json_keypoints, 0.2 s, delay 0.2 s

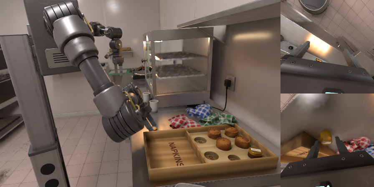R 381 -248 41, 39 -32 -86, 64 77 0, 52. L 416 324 225, 0 0 -100, 0 100 0, 110. Base. Camera 32 -913 456, 39 87 -30, 90 -43 -7
{"right": {"points": [334.9, -209.5, 144.4, 358.6, -275.5, 40.7, 404.3, -220.0, 40.7]}, "left": {"points": [416.5, 324.3, 344.7, 416.4, 389.3, 224.7, 416.5, 259.3, 224.6]}, "base": [0.0, 0.0, 0.000]}

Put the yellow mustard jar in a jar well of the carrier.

{"right": {"points": [335.0, -209.2, 136.6, 358.7, -275.3, 32.8, 404.5, -219.8, 32.9]}, "left": {"points": [416.5, 324.7, 344.5, 416.4, 389.7, 224.5, 416.6, 259.7, 224.5]}, "base": [-0.1, 0.0, 0.000]}
